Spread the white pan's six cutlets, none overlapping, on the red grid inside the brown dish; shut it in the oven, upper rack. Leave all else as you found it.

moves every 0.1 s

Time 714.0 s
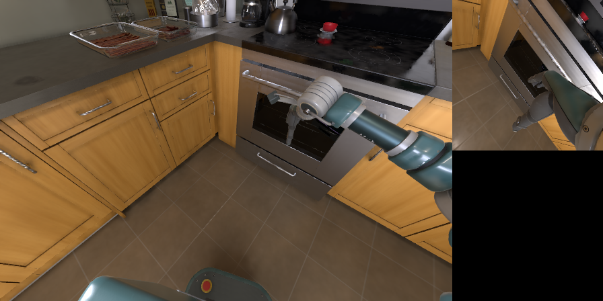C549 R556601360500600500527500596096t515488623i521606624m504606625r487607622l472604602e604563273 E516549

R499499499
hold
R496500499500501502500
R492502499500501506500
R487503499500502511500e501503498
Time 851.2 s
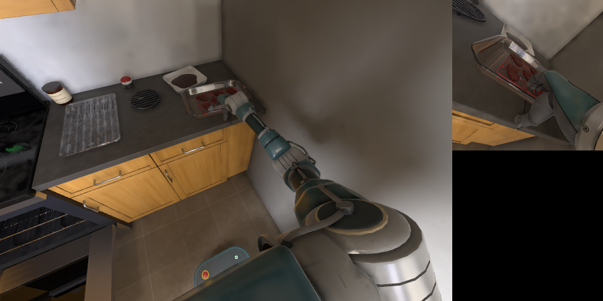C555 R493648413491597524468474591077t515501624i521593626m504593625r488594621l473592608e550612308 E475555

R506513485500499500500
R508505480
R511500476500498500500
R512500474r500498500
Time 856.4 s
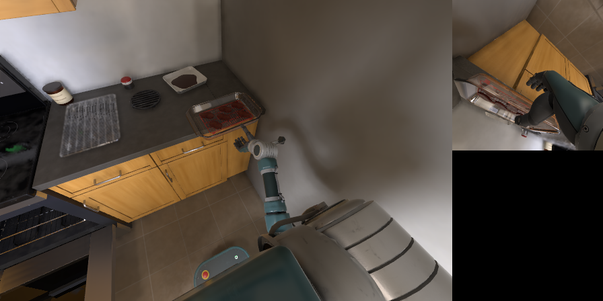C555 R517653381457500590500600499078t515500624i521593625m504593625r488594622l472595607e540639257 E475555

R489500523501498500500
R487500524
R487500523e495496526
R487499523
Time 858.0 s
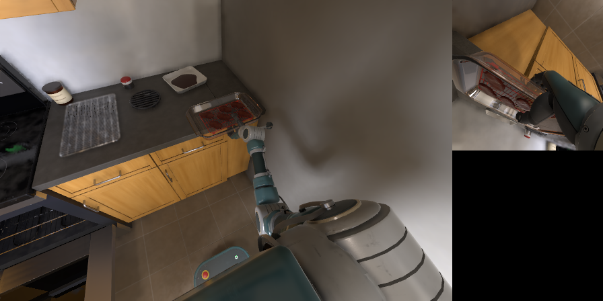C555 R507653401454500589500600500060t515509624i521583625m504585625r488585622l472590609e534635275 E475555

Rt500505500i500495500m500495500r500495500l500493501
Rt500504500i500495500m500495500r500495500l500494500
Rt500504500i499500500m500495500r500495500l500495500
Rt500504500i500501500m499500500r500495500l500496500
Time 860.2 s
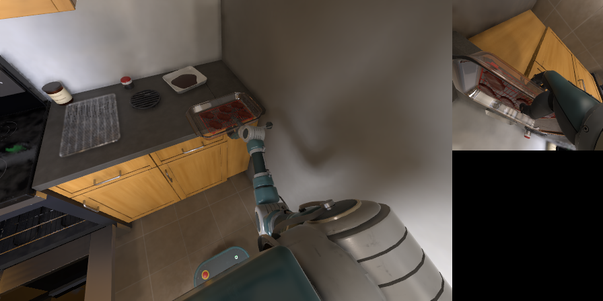C555 R507654401454500589500600500035t516530624i521580625m504581625r487581622l473580609e534635275 E475555

Rt504535483i499478496m500489497r500494499l500497500
Rt503523489i499478496m500488497r500492499
Rt501512495i500477494m500486496l500497500
Rt500508498i500477495
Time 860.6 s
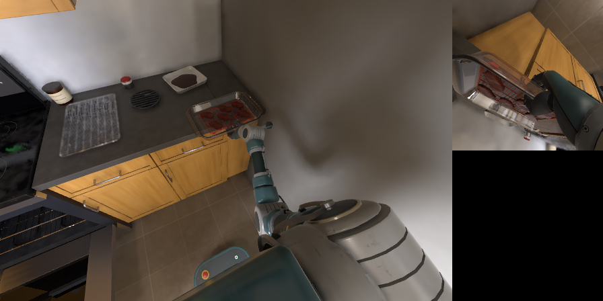C555 R507654401455502589501600499012t517551616i521578625m504578625r487578621l472579609e534635275 E475555

Rr501492499l500497500
hold
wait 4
Rt500508496i499477494m501487496r500492498l501497500
hold
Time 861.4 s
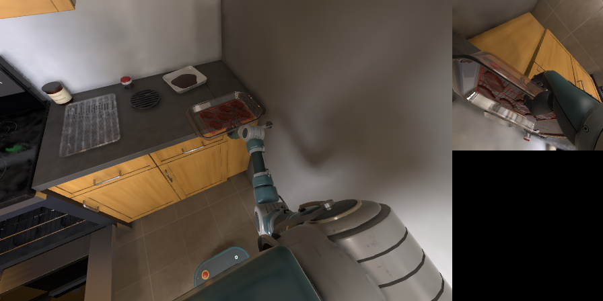C555 R507654400455503589502600498013t516550617i521577625m504577625r487578622l472578609e534635275 E475555

R500495499t500507497
R499494499
Rt500506498
R499495499
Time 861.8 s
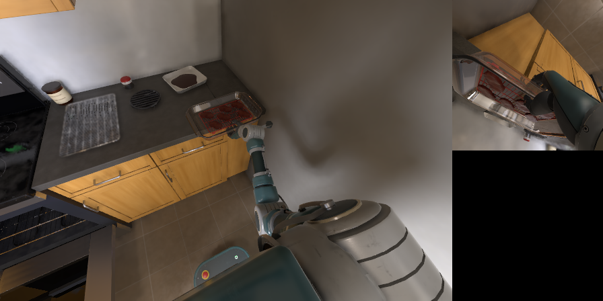C555 R507654400455503589502600497013t516549618i521577625m504578625r487578621l473578609e534634275 E475555

hold
Rt500505499
R499492499
R498487498
R498482498504500503500t501507497
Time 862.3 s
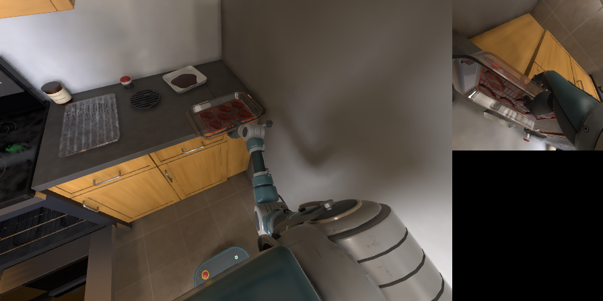C555 R507652400454504589502600497016t516548619i521578625m504579625r487579621l473579609e534634274 E475555

R497478498t503517490i500478495m500489497r501495499l500497500
R497472495506500504500e502500499
R496471490t502512493m500487497r501494499l500496500e502501495
R496471484506501504500t501508497i499475495e500503490
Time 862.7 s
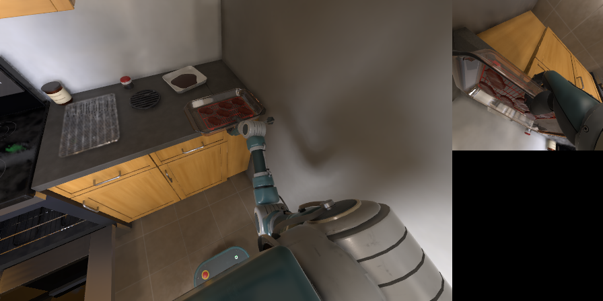C555 R506644398455501589501600499012t517553615i521580625m504580625r488580621l472579609e534635274 E475555

R495472479505501504500
R495471475
R497470473505501503500
R499472471
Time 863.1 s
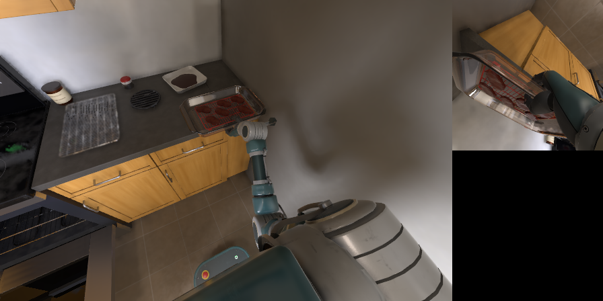C555 R505635388456499590500600501013t517553616i520580625m504580625r488580621l472580609e532637267 E475555

R500473468504501503500
R501474467e502504479
R501473466504501503500t500507497i500474495m501485497r500493499l501495500e503503479
R500476470
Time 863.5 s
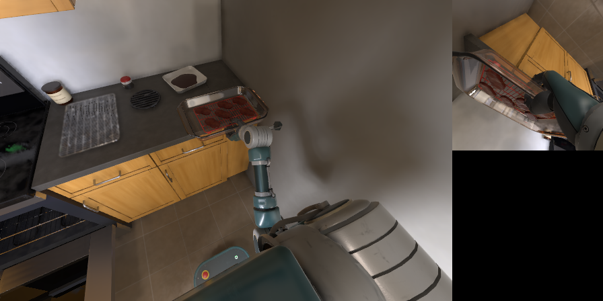C555 R506626375457499590500600500013t517553616i521580625m504580625r487580621l472580609e532638259 E475555

R499481477
R499487487
hold
Rt500506497m500485496l501494501
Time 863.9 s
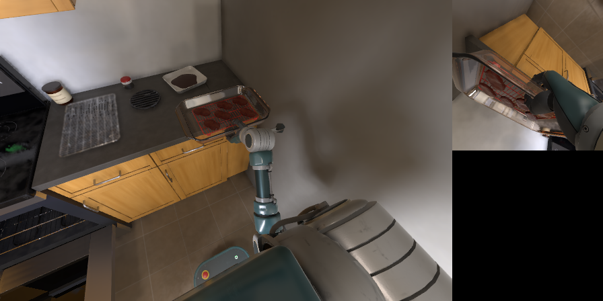C555 R506624371457499590500600501013t517552616i521580625m504580625r487580621l473580609e532639255 E475555

hold
hold
Rt500506498l501497500 B499503500
B496510500
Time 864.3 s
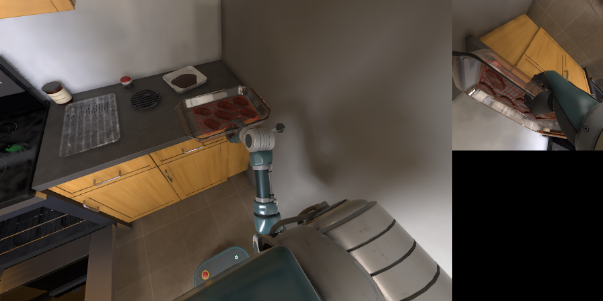C555 R506624371457499590499600501013t516552616i521580625m504580625r487580621l473579609e531639255 E475555

B490520500
B484530500
Rt503512493i499477495m500487497r500495500l499497500 B478540500
B475548500
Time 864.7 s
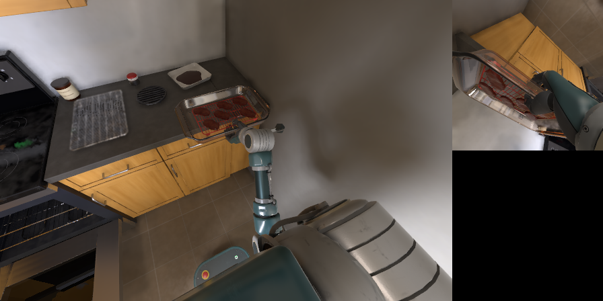C555 R505624370457499590500600501013t517553616i521580625m504580625r487581622l472580609e532639256 E475555

B471554500
R499495499504500503500t501509495i500475495r501494499l501496500 B469558499
R500496500 B468561499
B467562499
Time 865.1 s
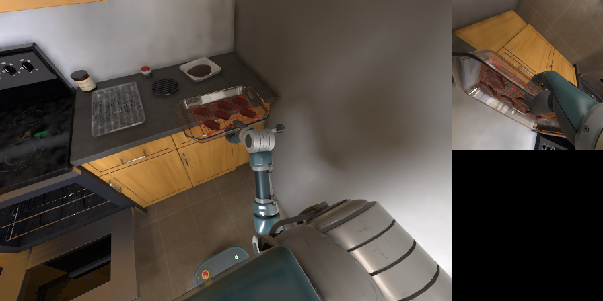C555 R506624371457498590499600502012t517553615i521581625m504581625r488581621l473580609e534639257 E475555

R500496499504500503500 B467562500
Rt500508496m500486497 B468560500
Rt502510495i499476495r500495500l500496501 B470557500
R499495499 B473551499
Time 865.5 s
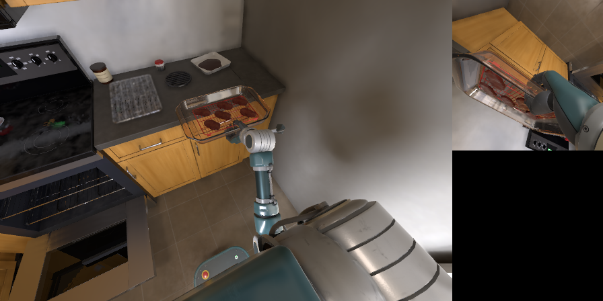C555 R506624371457498590499600502012t517553615i521581625m504581625r488581622l473581609e534639257 E475555

B477544499
Rl500497500 B481536499
B486527500
B491517500
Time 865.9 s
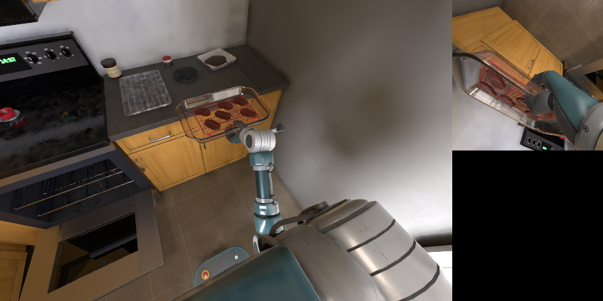C555 R506624372457498590499600502012t518554615i521581625m504581625r488581622l472581609e533639256 E475555

B496508500
B499504500
B501506500
B501513500
